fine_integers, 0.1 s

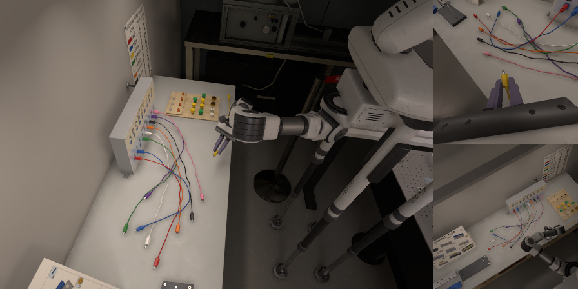R 636 -28 906, 39 59 -71, 83 -56 -1, 14. Base. Camera 646 717 1760, 0 -67 -74, -99 -9 9
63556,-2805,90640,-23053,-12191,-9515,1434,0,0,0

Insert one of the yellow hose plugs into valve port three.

67153,-206,93937,-23050,-12174,-9564,0,-1,-1,0
